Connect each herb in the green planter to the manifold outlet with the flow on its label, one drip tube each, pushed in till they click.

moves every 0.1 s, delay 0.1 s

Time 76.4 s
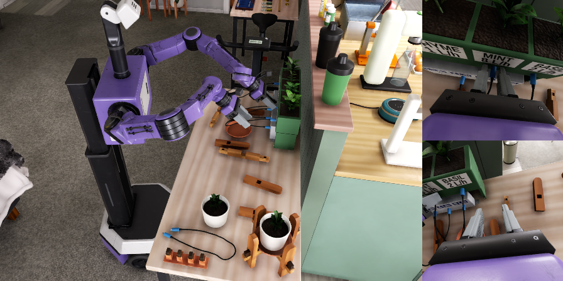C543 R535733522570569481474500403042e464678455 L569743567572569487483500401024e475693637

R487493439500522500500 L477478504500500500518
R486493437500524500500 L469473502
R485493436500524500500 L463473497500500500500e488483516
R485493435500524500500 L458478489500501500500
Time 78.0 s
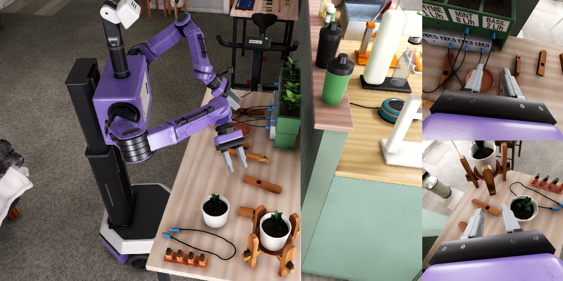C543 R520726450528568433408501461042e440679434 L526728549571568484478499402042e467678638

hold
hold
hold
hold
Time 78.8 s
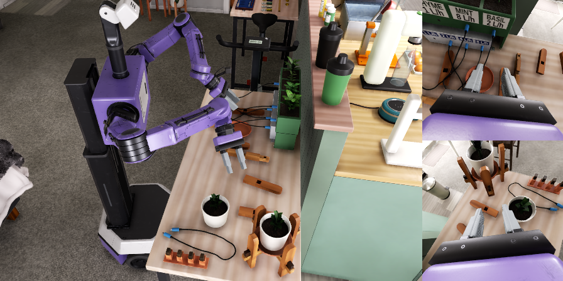C543 R517726451529568433408500461042e436679434 L521729551571569485480499402042e461678639

B484500508
B489500496
L507504500 B482500480
B473501469
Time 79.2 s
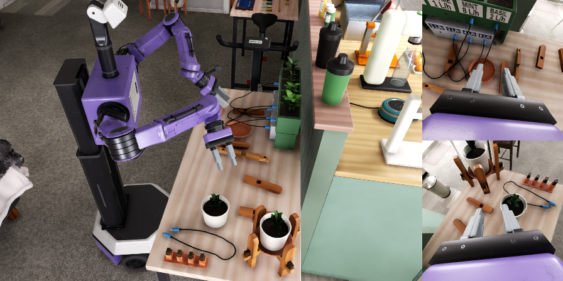C543 R510726450528568432408499461042e428679434 L514729550571569484479499402042e454678638

B474501470
B485500484
hold
hold
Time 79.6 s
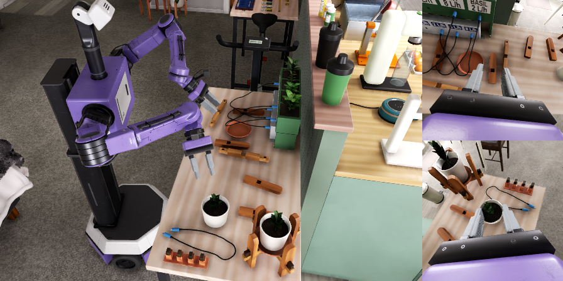C543 R492724442525568431406501467042e414679431 L503727541571567480473500404042e451677634

hold
hold
hold
hold
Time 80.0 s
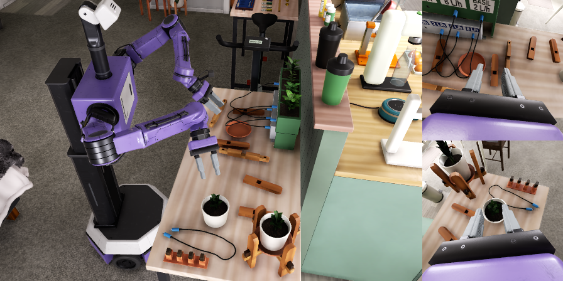C543 R495725443525568431406500467042e415679431 L505728542571568480474500404042e451678634

R502501501
hold
hold
hold
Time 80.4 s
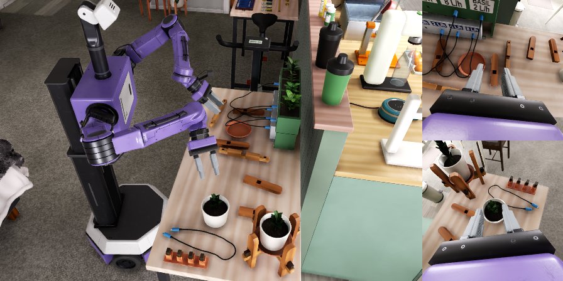C543 R496726443524568431406500467042e415679431 L506729542570568480474499404042e451678634

hold
hold
hold
R505497496500503500496
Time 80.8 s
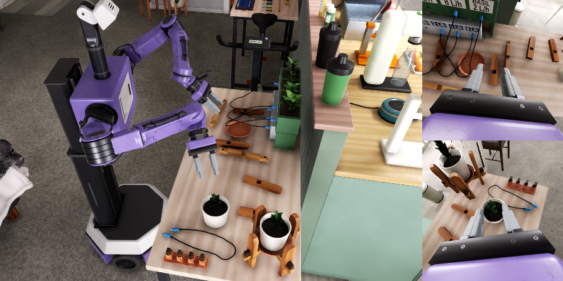C543 R495725443524568431406500467042e415679431 L505728542571568480474499404042e451677634

R509493490500507500500
R516487482500513500500
R522482475500518500500
R524480468499522500500
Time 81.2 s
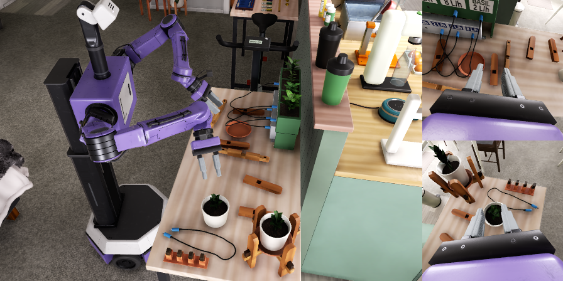C543 R500722438516569429402500478038e419677435 L505728542571568480474500404042e451677634

R523479463499523500500
R517480458499524500500
R510482454500524499500
R502485449500524499500
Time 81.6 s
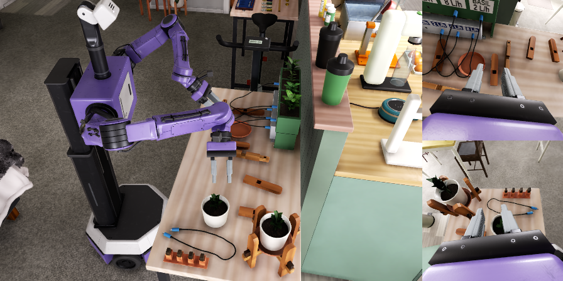C543 R506716425496568427400499505038e428674442 L505728542571568480474499404042e451677634

R494488446500524499500
R485492444499525500500
R477496444499525500500
R469502446499525500500
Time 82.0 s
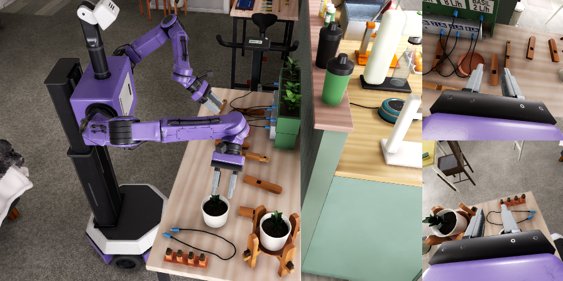C543 R503713407476568431405500532038e432675445 L505728542571568480474499404042e451677634

R462508450500524500500
R455516458500524500500
R451523466500524500500
R449529478499525500500
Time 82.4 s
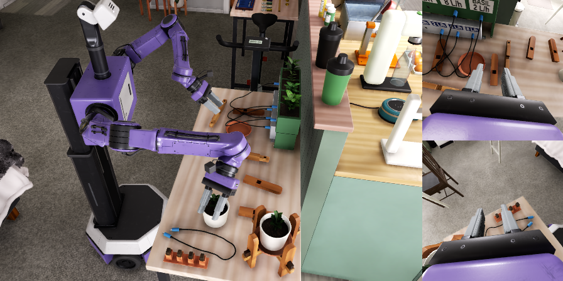C543 R490717392458569440418500557038e430678441 L505728542571568480474499404042e451678634

R449534490499525500500
R452538502500525500500
R456540512500525501500
R461540520500525501500
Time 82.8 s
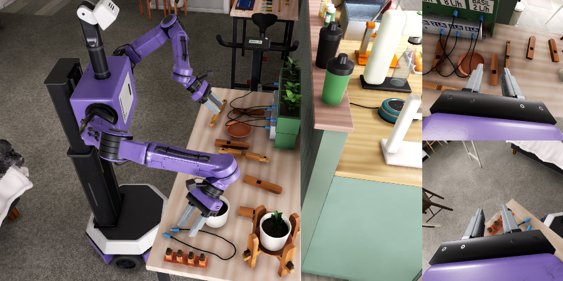C543 R474729391444568454437500577038e423681434 L505728542571568480474499404042e451678634

R466539525500525500500e491505492
R472537529500525500500e495503496
R477534530501525499500e498503497
R481531530501525499500e500506497
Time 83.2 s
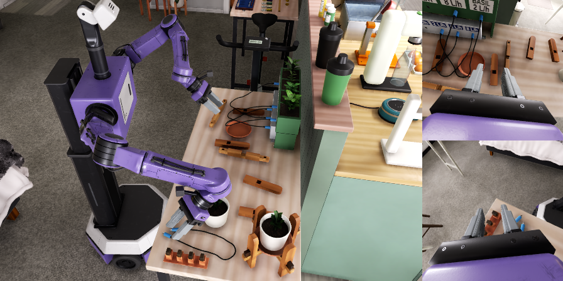C543 R464741399433568471460501592038e421683432 L505728542571568480474499404042e451678634

R485529529501525499500e501507497
R489526527501525499500e501510496
R492523524500525499500e501510496
R494520521500524498500e500510495
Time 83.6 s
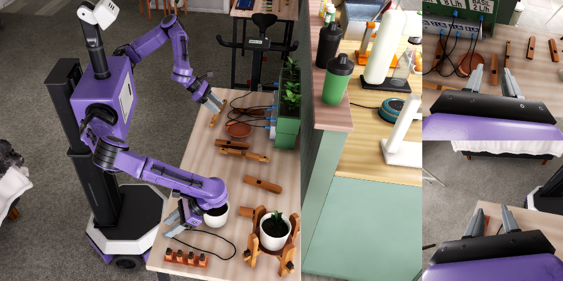C543 R459750408428569491487500599038e421686431 L505728542571568480474499404042e451677634

R496518519500522498500e499508496
R497513515501518498500
R498509510501513499500
R499505506500508499500
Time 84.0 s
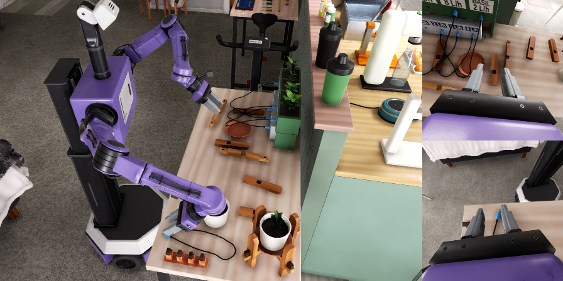C543 R458755413429570506509500600038e421688430 L505728542571568480474499404042e451677634

R500503503500505500500
R500501502500502500500
hold
hold
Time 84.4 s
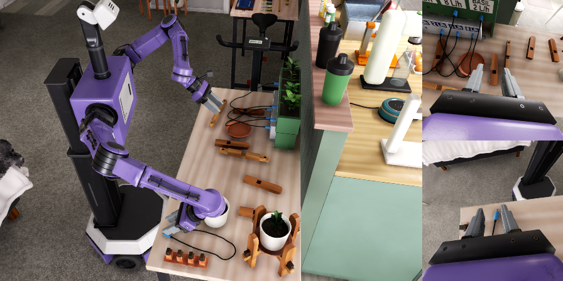C543 R458756414430571509513500599038e420689429 L505728542571568480474499404042e451677634

R500500500
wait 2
R498509500500500500485
R497519500500499500500
R495530500
R495535500500499499500
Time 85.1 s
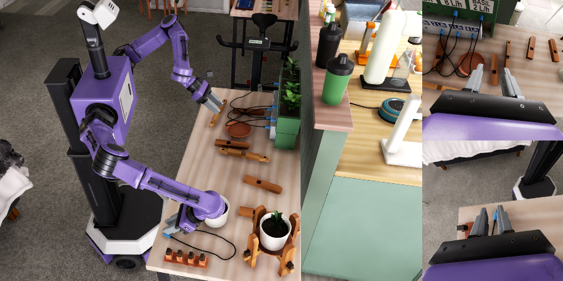C543 R457761414430570509512500599023e420692428 L505728542571568480474499404042e451677634

R496533500
R498527501
R499517501
hold
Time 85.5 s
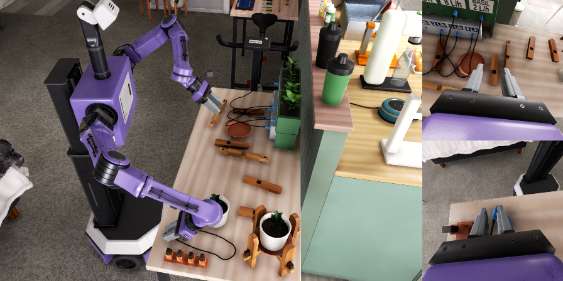C543 R457770414430571508512500599023e420697427 L505728542571568480474499404042e451677634

hold
hold
hold
R500500500500500500477
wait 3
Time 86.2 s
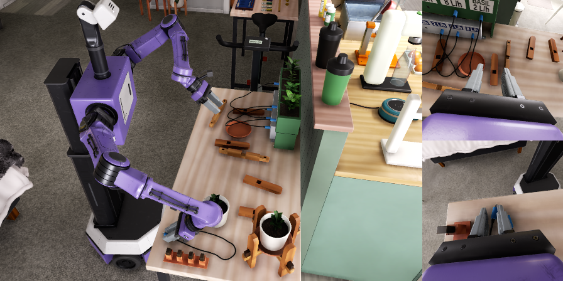C543 R457771414430571508512500599023e420698427 L505728542571568480474499404042e451677634

hold
hold
hold
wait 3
R500490500
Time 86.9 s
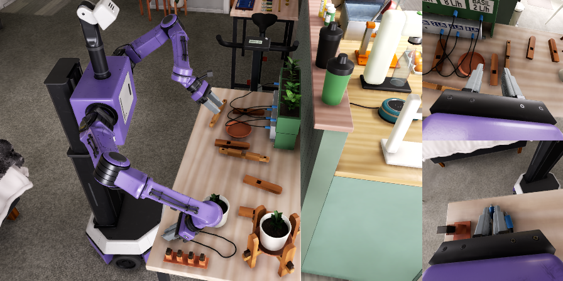C543 R457771414430571508512500599011e420698427 L505728542571568480474499404042e451677634

R500479499500499500500
R502464495500495500500
R503455490500491501500
R506451482500485501500
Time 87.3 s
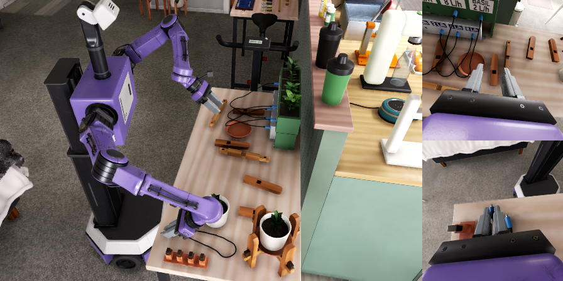C543 R457762412430571506508500600011e419692428 L505728542571568480474500404042e451677634

R509452476499480502500
R512454471499477502500
R514456468499475502500
R517458466500475502500
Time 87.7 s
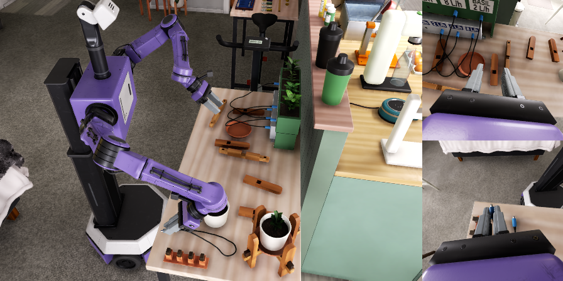C543 R461747404430570489484500599011e423683433 L505728542571568480474499404042e451677634

R519460465500475501500
R521461464499475501500
R522461464499474501500
R522461465499474501500
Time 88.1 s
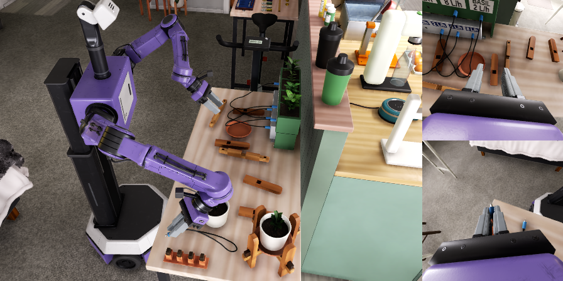C543 R467734392435569469457500590011e426678438 L505728542571568480474499404042e451677634

R523460466499474501500
R523459467499475501500
R523458469499475500500
R522457472499475500500
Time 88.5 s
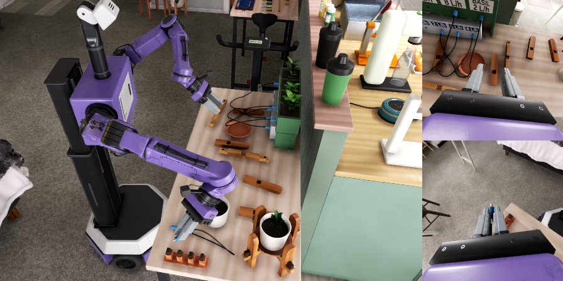C543 R475721381445569452434499575011e428676441 L505728542571568480474499404042e451677634

R521456475499475500500
R519454478499475500500
R518453482499475500500
R517452486499475500500
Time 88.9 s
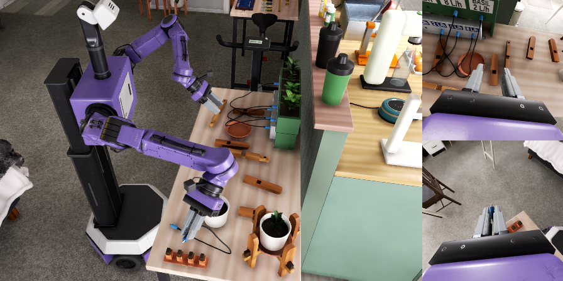C543 R481706374461568438415500553011e426673442 L505728542571568480474499404042e451677634

R516451490499474500500
R514450494499475500500
R512450498500475500500
R510451502500475500500
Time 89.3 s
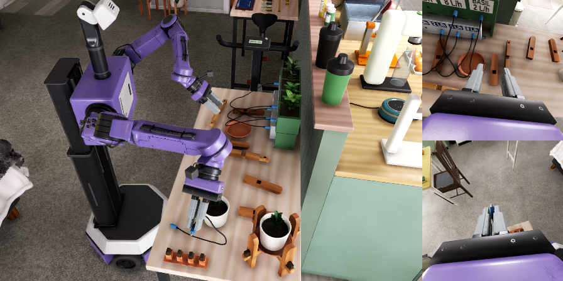C543 R486690371480568430404500527011e421668442 L505728542571568480474499404042e451677634

R508451506500475499500
R507452511499475499500
R506453514499475500500
R505454519499475500500
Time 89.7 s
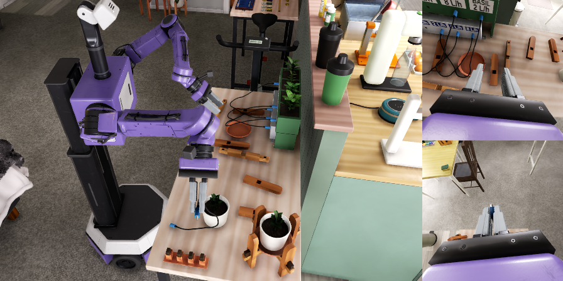C543 R489675374501568427400500499011e414664442 L505728542571568480474499404042e451677634

R504456522499475500500
R503458526499475500500
R504461529499475500500e480501492
R503463533499475500500e485510486
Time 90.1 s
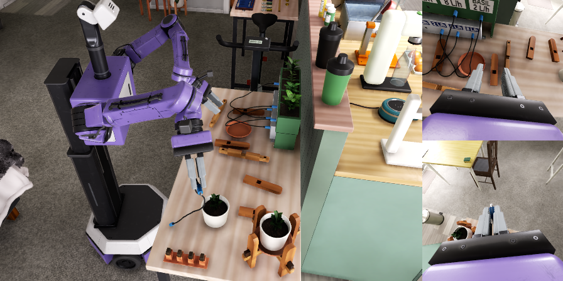C543 R490661382521567429404500471011e406661442 L505728542571568480474499404042e451677634

R503466536499475499500e490515482
R503468539499475499500e492514485
R504471543499476499500e494510490
R506474549499476499500e496507493
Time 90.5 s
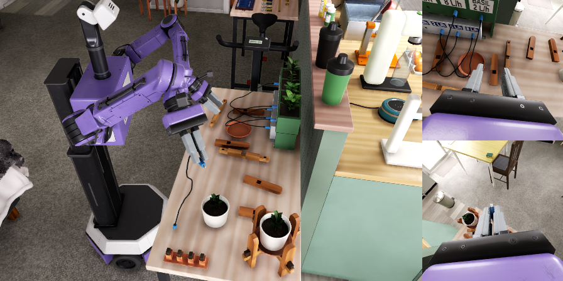C543 R491650394541566437416500446011e403665437 L505728542571568480474500404042e451677634

R508478555499476499500e500507494
R512482561498476498500e505509494
R516487566499477498500e512509496
R521491568499479498500e518507500
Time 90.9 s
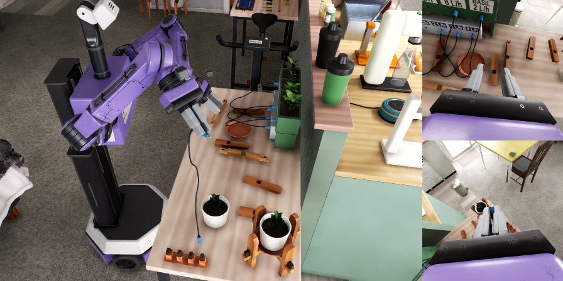C543 R495644414557564449434500425011e404668435 L505728542571568480474499404042e451677634

R525495570499483499500e521501506
R529497569500488499500
R532499568500492500500
R533499564
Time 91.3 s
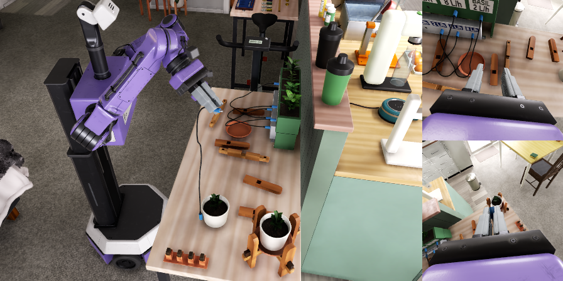C543 R503642436565563458446500416011e411666438 L505728542571568480474500404042e451678634

R533500559501499501500
R528500548
R521500536
R512500521500501500500
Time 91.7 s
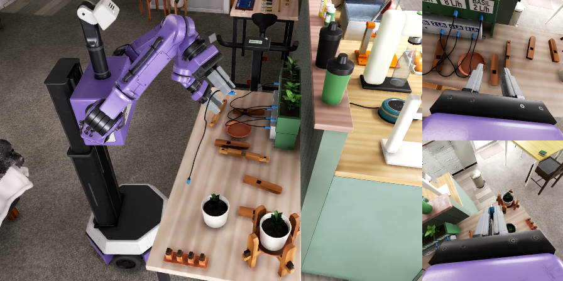C543 R512642453565564459447500415011e419661448 L505728542571568480474499404042e451678634

hold
hold
hold
hold
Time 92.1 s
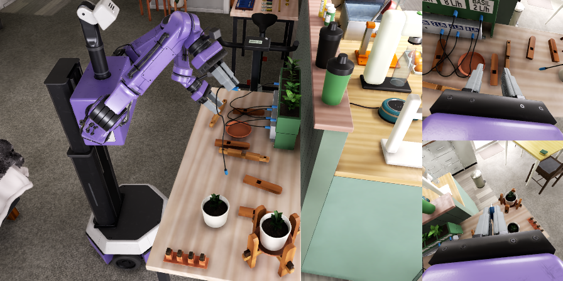C543 R514642455565564459446500416011e420661450 L505728542571568480474500404042e451678634

hold
hold
hold
hold
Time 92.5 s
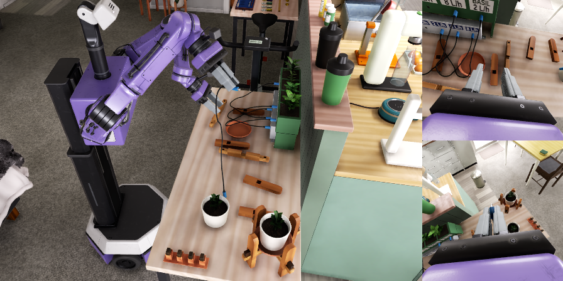C543 R514642455565564458446500416011e420661450 L505728542571568480474499404042e451678634

hold
hold
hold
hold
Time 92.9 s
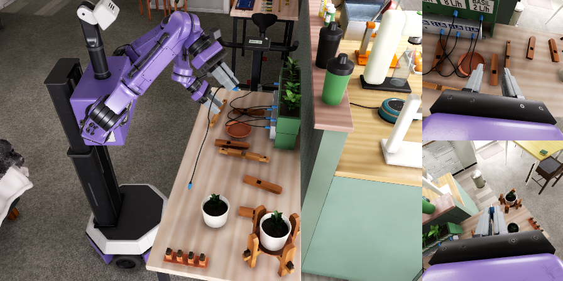C543 R514642455565564458446500416011e420661450 L505728542571568480474499404042e451678634

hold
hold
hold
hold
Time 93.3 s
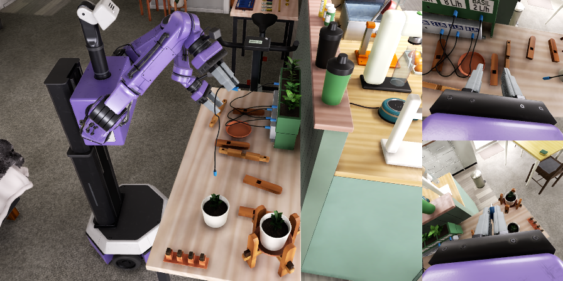C543 R514642455565564458446500416011e420661450 L505728542571568480474499404042e451678634

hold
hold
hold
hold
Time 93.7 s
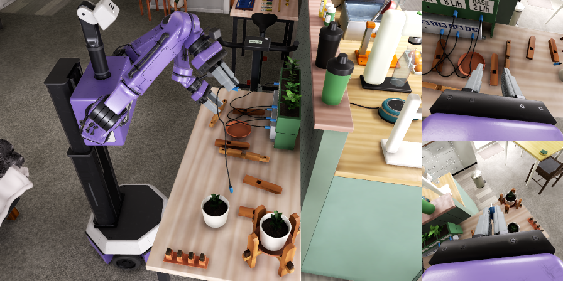C543 R514642455565564458446500416011e420661450 L505728542571568480474499404042e451678634

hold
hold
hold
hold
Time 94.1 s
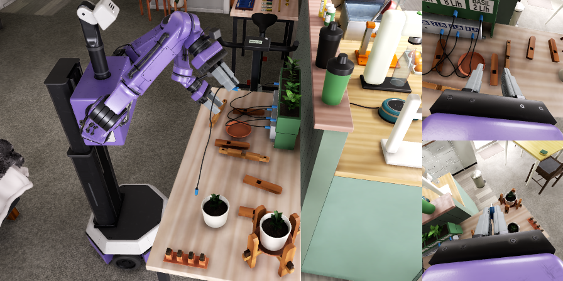C543 R514642455565564458446500416011e420661450 L505728542571568480474499404042e451678634

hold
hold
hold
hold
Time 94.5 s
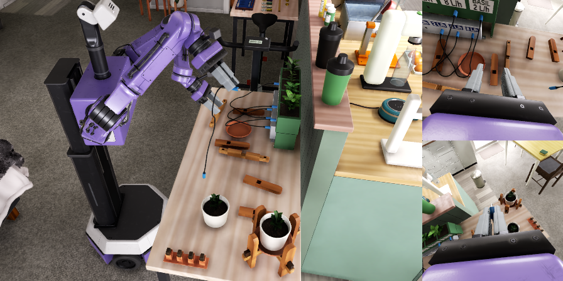C543 R514642455565564458446500416011e420661450 L505728542571568480474499404042e451678634

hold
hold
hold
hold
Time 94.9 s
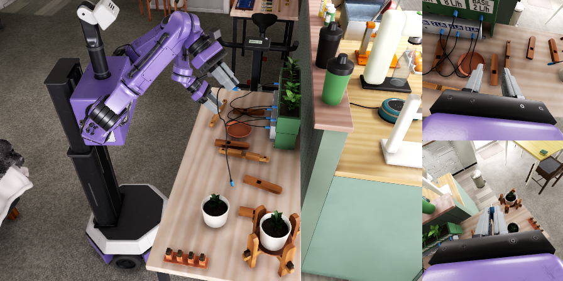C543 R514642455565564458446500416011e420661450 L505728542571568480474499404042e451678634

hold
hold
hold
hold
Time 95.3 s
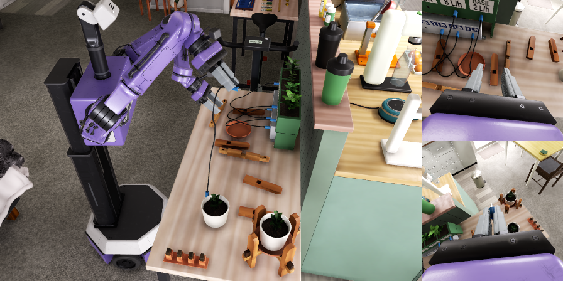C543 R514642455565564458446500416011e420661450 L505728542571568480474499404042e451678634

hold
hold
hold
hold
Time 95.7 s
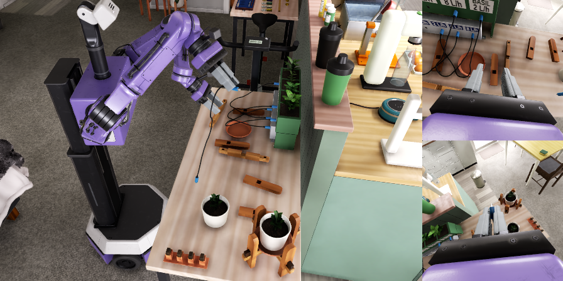C543 R514642455565564458446500416011e420661450 L505728542571568480474499404042e451678634

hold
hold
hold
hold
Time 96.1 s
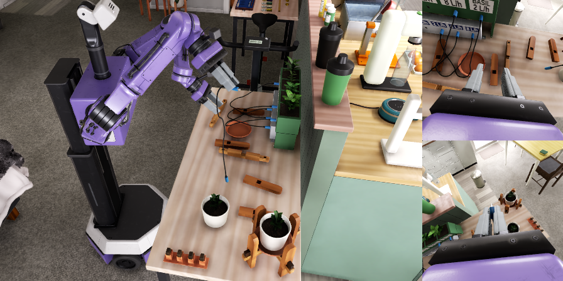C543 R514642455565564458446500416011e420661450 L505728542571568480474499404042e451678634

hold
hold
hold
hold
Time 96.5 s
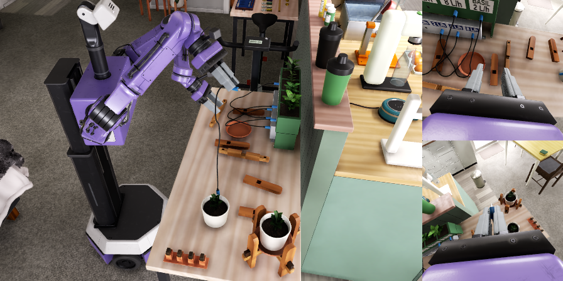C543 R514642455565564458446500416011e420661450 L505728542571568480474499404042e451678634

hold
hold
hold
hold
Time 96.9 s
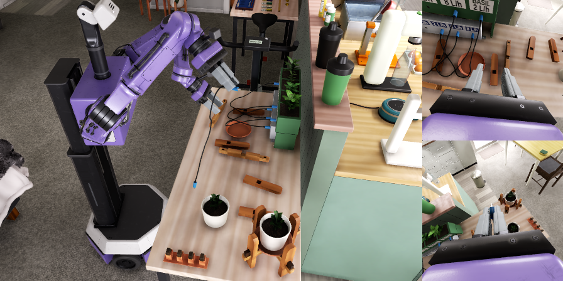C543 R514642455565564458446500416011e420661450 L505728542571568480474499404042e451678634

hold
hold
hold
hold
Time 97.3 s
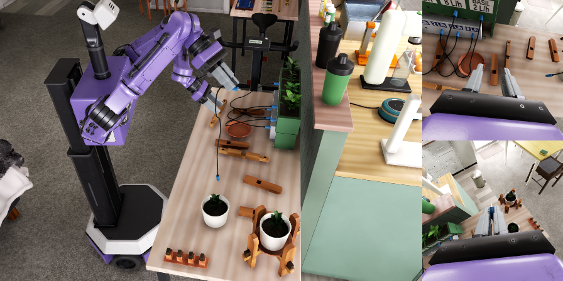C543 R514642455565564458446500416011e420661450 L505728542571568480474499404042e451678634

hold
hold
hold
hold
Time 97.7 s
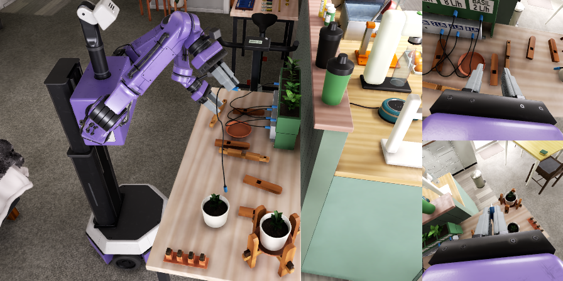C543 R514642455565564458446500416011e420661450 L505728542571568480474499404042e451678634

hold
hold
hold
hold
